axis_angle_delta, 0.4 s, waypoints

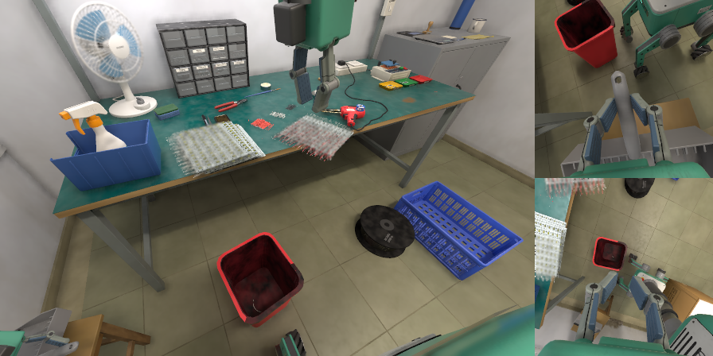R 399 -196 1085, 5 -17 -98, -97 -26 0, 22. L 359 433 555, -6 -60 -80, -99 11 0, 23. Base. Camera 119 -24 1225, 68 -24 -70, -33 -94 0

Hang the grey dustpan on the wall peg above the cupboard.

right position: 0.0 -0.1 0.0
left position: 0.0 -0.6 6.8; rotation: -0.99 0.10 -0.01 16.2; gripper: 0.0
base: 0.0 0.0 0.0
